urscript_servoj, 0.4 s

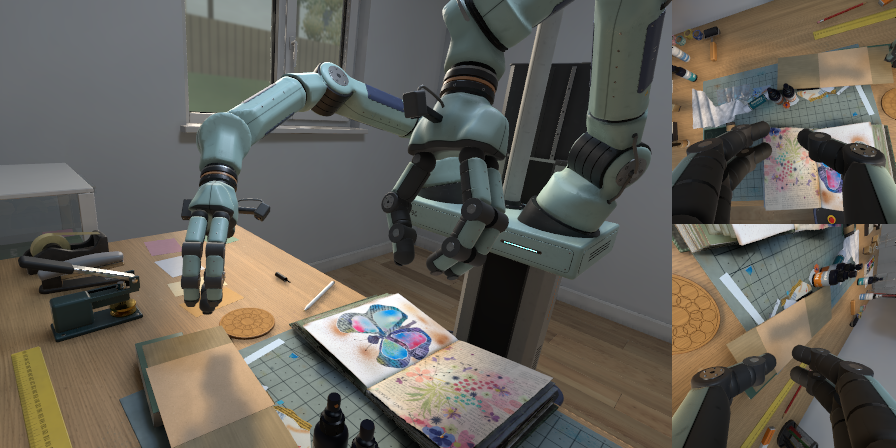R joints 7 68 23 54 -16 42 -70, 877 -32 105, 40 58 -71, 40 59 70, 18, tips 0 -22 177, 15 19 177, -15 19 178. L joints -25 36 -23 88 -36 47 92, 737 227 232, 38 13 -91, -8 -98 -17, 34, tips 0 29 177, 15 -27 178, -15 -27 178. Torso joints 453. Camera 1084 441 382, -66 -69 -30, -74 67 8
servoj([0.1275, 1.1842, 0.4013, 0.9448, -0.2709, 0.7284, -1.2294]) # right
rq_move(224) # right
set_thumb([0.000, -0.022, 0.177]) # right
set_index([0.015, 0.019, 0.177]) # right
set_middle([-0.015, 0.019, 0.178]) # right
servoj([-0.4335, 0.6311, -0.4096, 1.5354, -0.6365, 0.8158, 1.5986]) # left
rq_move(198) # left
set_thumb([0.000, 0.029, 0.177]) # left
set_index([0.015, -0.027, 0.178]) # left
set_middle([-0.015, -0.027, 0.178]) # left
set_torso([0.453])

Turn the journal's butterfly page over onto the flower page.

servoj([0.0704, 1.1525, 0.3297, 0.8792, -0.3228, 0.8678, -1.2015]) # right
rq_move(221) # right
set_index([0.015, 0.021, 0.178]) # right
set_middle([-0.015, 0.020, 0.178]) # right
rq_move(197) # left
set_thumb([0.000, 0.029, 0.176]) # left
